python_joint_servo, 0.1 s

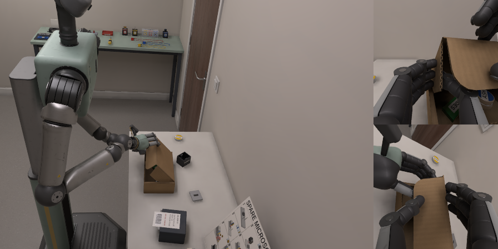R joints -14 30 -37 128 -14 -38 54, 389 22 184, 55 63 -54, 73 -5 69, 38, tips 0 -30 145, 23 26 147, 0 26 146, -23 30 147. L joints -32 5 -23 96 13 27 88, 424 83 118, 98 -20 1, -20 -98 1, 0, tips 0 9 145, 23 -6 145, 0 -7 146, -23 -9 146. Torso joints 941. Base. Camera 314 -1155 1158, 17 80 -58, 99 -12 12
right.servo_j([-0.240, 0.524, -0.651, 2.226, -0.241, -0.666, 0.939])
right.gripper.move(0.038)
right.move_thumb(0.000, -0.030, 0.145)
right.move_index(0.023, 0.026, 0.147)
right.move_middle(0.000, 0.026, 0.146)
right.move_ring(-0.023, 0.030, 0.147)
left.servo_j([-0.554, 0.091, -0.408, 1.679, 0.219, 0.468, 1.536])
left.gripper.move(0.000)
left.move_thumb(0.000, 0.009, 0.145)
left.move_index(0.023, -0.006, 0.145)
left.move_middle(0.000, -0.007, 0.146)
left.move_ring(-0.023, -0.009, 0.146)
torso.move(0.941)
base.move(0.000, 0.000, 0.000)

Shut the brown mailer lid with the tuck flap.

right.servo_j([-0.276, 0.536, -0.648, 2.253, -0.199, -0.639, 0.904])
right.gripper.move(0.023)
right.move_thumb(0.000, -0.018, 0.142)
right.move_index(0.023, 0.021, 0.146)
right.move_middle(0.000, 0.021, 0.145)
right.move_ring(-0.023, 0.023, 0.146)
left.servo_j([-0.556, 0.094, -0.409, 1.685, 0.219, 0.456, 1.532])
left.move_index(0.023, -0.007, 0.145)
left.move_middle(0.000, -0.008, 0.146)
left.move_ring(-0.023, -0.010, 0.146)
